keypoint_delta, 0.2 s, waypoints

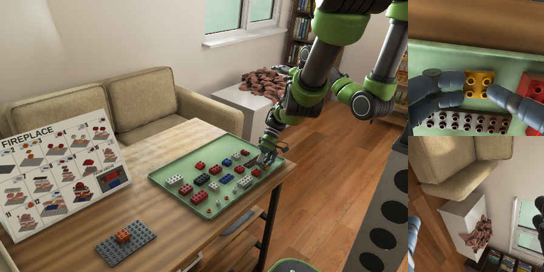R 383 482 1390, -45 50 74, -34 -86 38, 126, tips 0 -75 146, 12 74 147, -12 74 147. L 289 738 1052, 0 100 0, -66 0 -75, 21, tips 0 19 128, 12 -19 130, -12 -19 130. Base. Camera 751, 2 50 87, 100 -4 0

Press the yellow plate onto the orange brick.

R500500500t500500500i500500500m500500500 L501486500510499512490499489t500497499i500503499m500503499 B500500500
